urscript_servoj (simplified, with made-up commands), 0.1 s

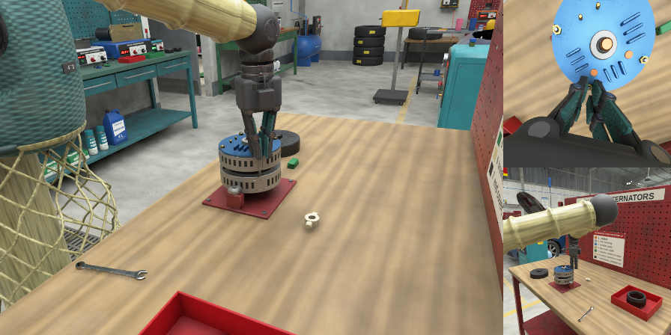R joints 113 48 56 103 -78 -71 -66, 748 -272 149, 1 0 -100, 91 41 1, 9. Torso joints 701. Camera 802 -954 424, -10 90 -42, 100 9 -4
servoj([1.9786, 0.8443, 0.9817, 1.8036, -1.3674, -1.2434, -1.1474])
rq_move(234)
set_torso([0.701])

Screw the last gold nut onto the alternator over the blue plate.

servoj([2.0023, 0.8426, 0.9504, 1.8159, -1.3588, -1.2279, -0.7094])
rq_move(240)
